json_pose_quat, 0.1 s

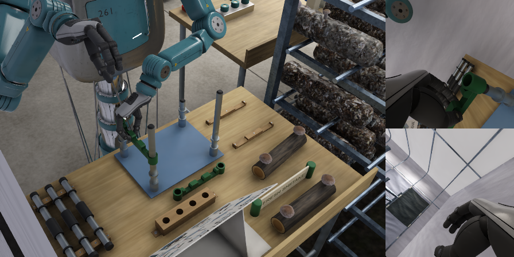R 535 -255 591, 82 0 -57, 57 0 82, 35, tips 15 22 124, 24 72 125, 6 73 126. L 330 -117 162, 28 -14 -95, 4 99 -13, 10, tips 17 -32 124, 24 -57 126, 6 -57 124. Base. Camera 1116 -538 1066, -54 46 -70, 62 78 3
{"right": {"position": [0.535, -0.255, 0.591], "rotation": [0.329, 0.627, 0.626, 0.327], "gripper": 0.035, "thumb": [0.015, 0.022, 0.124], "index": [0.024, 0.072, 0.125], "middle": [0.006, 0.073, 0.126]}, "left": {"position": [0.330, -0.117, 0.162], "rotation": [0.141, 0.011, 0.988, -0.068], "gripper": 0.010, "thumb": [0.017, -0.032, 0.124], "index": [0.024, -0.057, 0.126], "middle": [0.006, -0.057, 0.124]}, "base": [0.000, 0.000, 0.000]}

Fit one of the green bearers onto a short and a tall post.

{"right": {"position": [0.535, -0.256, 0.591], "gripper": 0.036, "thumb": [0.016, 0.022, 0.124], "middle": [0.006, 0.072, 0.126]}, "left": {"position": [0.331, -0.117, 0.161], "rotation": [0.142, 0.011, 0.988, -0.067], "gripper": 0.000, "thumb": [0.020, -0.057, 0.114], "index": [0.021, -0.044, 0.119], "middle": [0.006, -0.047, 0.119]}}
